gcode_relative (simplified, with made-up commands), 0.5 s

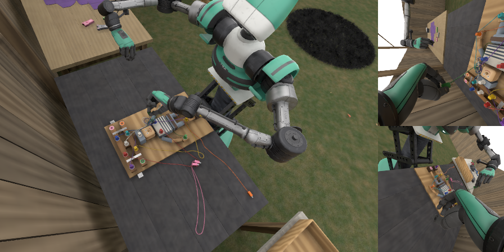R 454 -345 224, 19 8 -98, -39 92 0, 11, tips 22 31 124, 21 63 126, 5 50 120, -9 33 67, -20 34 60. L 518 25 274, 68 -21 -71, 30 95 0, 1, tips 22 -36 125, 20 -60 127, 5 -44 116, -9 -33 67, -20 -34 60. Base. Camera 671 409 928, -34 -33 -88, -83 55 12

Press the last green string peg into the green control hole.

T1 G91 G1 X0.0 Y0.0 Z0.0 A0.0 B0.0 C0.0 S11.3
T2 G91 G1 X-8.4 Y-10.0 Z17.9 A0.0 B0.0 C0.0 S0.2
